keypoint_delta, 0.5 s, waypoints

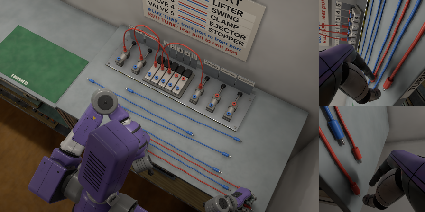R 332 1438 232, 57 74 -34, 51 0 86, 10, tips 15 29 125, 15 65 125, 6 43 74, -10 41 66. L -156 1436 523, -57 74 34, -52 0 -86, 10, tips 15 -29 124, 15 -65 126, 6 -44 74, -10 -40 66. Base. Camera 1482, -3 90 44, 100 3 0

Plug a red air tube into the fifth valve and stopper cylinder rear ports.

R489542498517492510512489502t500500500i500500500m500500500r500500500 L500543492501492520497489512t499501500i500500499m500501500r500500500 B500500500
